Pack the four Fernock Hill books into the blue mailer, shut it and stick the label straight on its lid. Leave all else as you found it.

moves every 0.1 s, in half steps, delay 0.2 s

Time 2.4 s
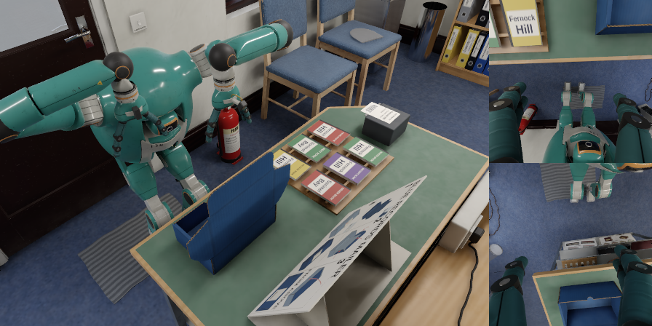C543 R422668455501600500576499564126t500425646i512574647m488574647e357625421 L484676476499600501424500435126t500575645i512426647m488426647e526630536

hold
R500496500 L500494500
R499484502e512504489 L500482500e504504493
R499466502498500499500e516500485 L499466502498500499500e505500488
R500454500e516488487 L499454502e501486493
R499446502498500499500e515478495 L499446502e495476493
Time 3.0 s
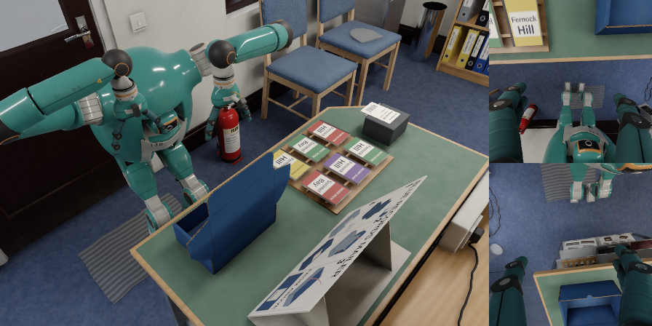C543 R422664455501600500576499564126t500425646i512574647m488574647e358625419 L484671476500600500424500436126t500575645i512426647m488426647e526630535

R499444502e511472499 L499444502498500499500e493468496
R499454502e507470501 L499452502e492466501
R499454502e505466504 L500454500e492462503
R499452502498500499500e502462507 L500452500e488458505
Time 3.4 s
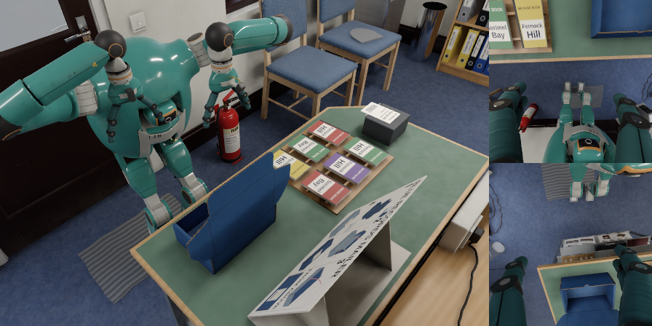C543 R422653456502600499576499564126t500425646i512574647m488574647e361619419 L484660476501600499424500436126t500575645i512426647m488426647e525624534

R499452502e498460509 L499452502e486456507
R499456502e495460512 L499456502498500499500e485456511
R500462500e497464513 L499462502e484462510
R501466498e497472513 L500466500e482466511
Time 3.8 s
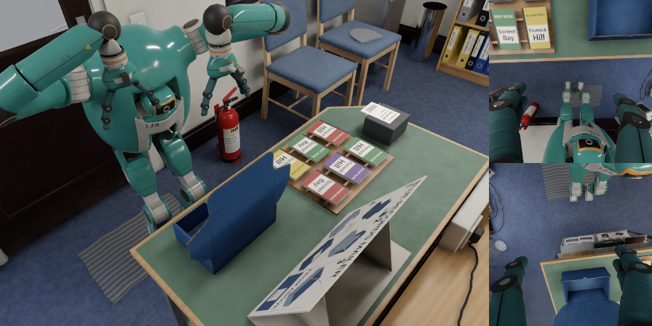C543 R422642456503600499576499564126t500425646i512574647m488574647e360611421 L483649477501600499423500436126t500575645i512426647m488426647e522614536

R501468498e497474516 L501468498502500501500e478466513
R503480497502500501500e496482517 L503482497503500503500e475472513
R504498495503500503500e503502508 L504502495503500503500e485494505
R504508495503500503500e508512499 L504510495e496508499
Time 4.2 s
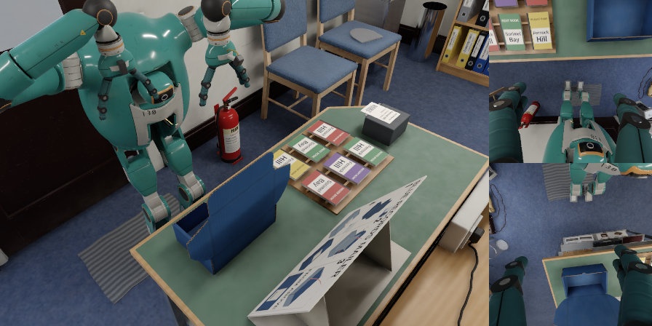C543 R422636456502600499576499564126t500425646i512574647m488574647e359605424 L484642476500600500424500436126t500575645i512426647m488426647e517607539

hold
hold
hold
L497496503500500500500
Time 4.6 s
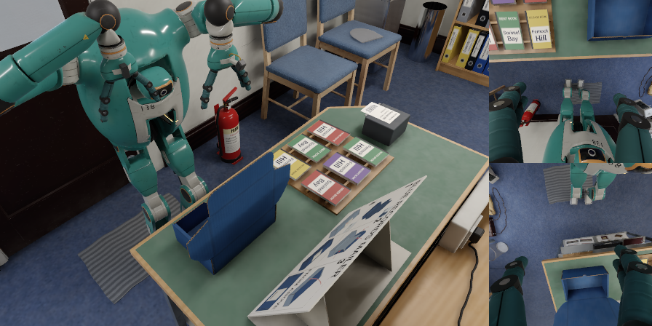C543 R423637455501600501576499564126t500425646i512574647m488574647e360607424 L484644475499600501424500436126t500575645i512426647m488426647e517608538

R500498500 B502498501
B507493502
B515487505
B522480507
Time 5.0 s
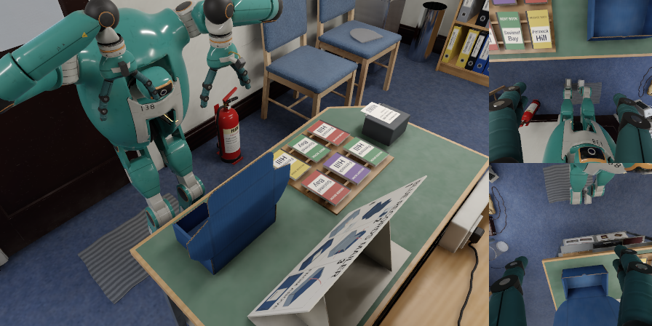C543 R423637454501600500576499565126t500425646i512574647m488574647e360607422 L484644475499600501424500435126t500575645i512426647m488426647e517608537

B528474509
B533470510
B536468512
B537467512
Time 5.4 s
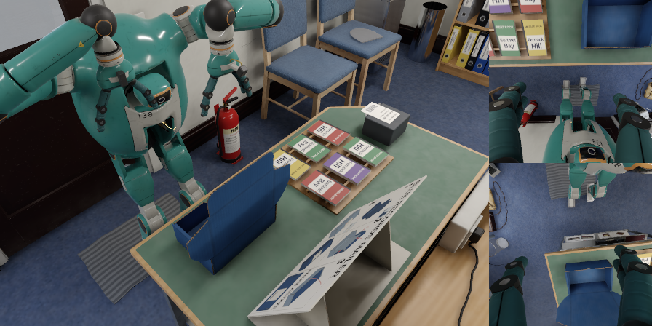C543 R424637439501600500575499567126t500425646i512574647m488574647e363607406 L485644462499600501425500433126t500575645i512426647m488426647e516608525

B537466512
B535468512
B532471511
B527475509
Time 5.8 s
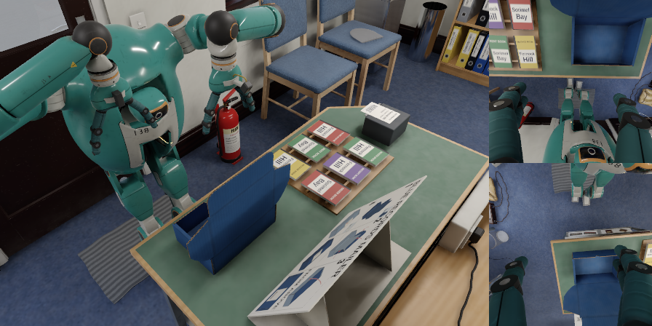C543 R428637418501600501572499569126t500425646i512574647m488574647e367607383 L488644443499600501428500431126t500575645i512426647m488426647e516608508

B521480507
B515486505
B508493502
hold
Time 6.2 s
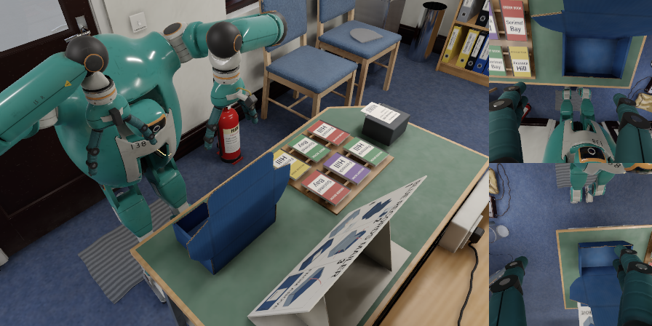C543 R430637405501600501571499571126t500425646i512574647m488574647e370607369 L489644431499600501429500429126t500575645i512426647m488426647e517608497

hold
hold
hold
hold
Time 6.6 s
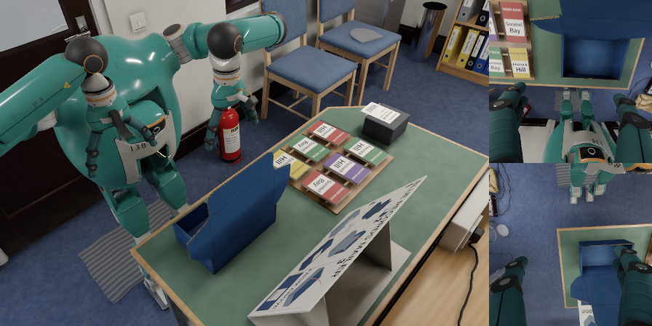C543 R430637406501600500571499571126t500425646i512574647m488574647e371607369 L490644432499600501429500429126t500575645i512426647m488426647e517608497

hold
hold
hold
R500500500 L500500500 E510501
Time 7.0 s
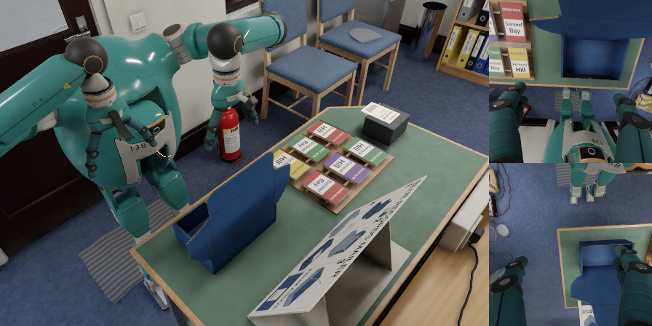C543 R430637405501600501571499571126t500425646i512574647m488574647e371607369 L490644431499600501429500429126t500575645i512426647m488426647e517608496

E533503
E560506
E576508
E569507
